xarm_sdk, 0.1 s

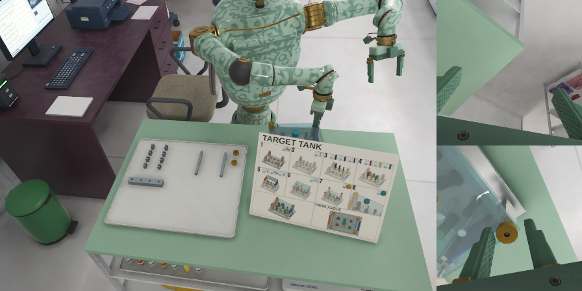R 453 99 114, 0 0 -100, -75 66 0, 36. L 428 378 231, 38 0 -92, 0 100 0, 110. Base. Camera 1312 -477 1056, -67 13 -73, 28 96 -8
right.set_servo_cartesian([453.3, 99.0, 113.8, 179.8, -0.2, -131.5])
right.set_gripper_position(282)
left.set_servo_cartesian([428.0, 378.3, 230.9, -179.8, 22.6, -179.7])
left.set_gripper_position(850)
base.move(0.0, 0.0, 0.0)

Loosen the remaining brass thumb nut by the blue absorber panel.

right.set_servo_cartesian([452.8, 99.1, 114.3, 179.8, -0.2, -159.0])
left.set_servo_cartesian([428.0, 378.4, 230.9, -179.8, 22.6, -179.7])
base.move(0.1, 0.1, 0.0)
